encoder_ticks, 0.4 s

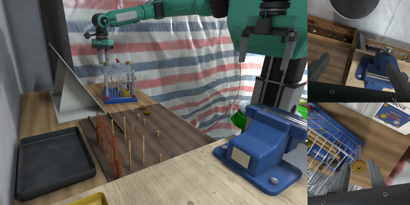R joints 57 84 -67 87 -93 80 -25, 490 -651 168, 0 0 -100, 47 -88 0, 34. L joints 86 34 -81 142 -87 97 -72, 323 100 283, 0 0 -100, 0 100 0, 110. Torso joints 750. Base. Camera 911 373 387, -55 -74 -39, -81 59 2
2697,3007,1282,3042,995,2956,1760,34,3022,2435,1125,3661,1055,3150,1224,110,750,0,0,2048

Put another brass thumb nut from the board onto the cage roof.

2733,3019,1318,3104,997,3030,1698,34,3021,2436,1125,3661,1055,3150,1224,110,750,0,0,2048
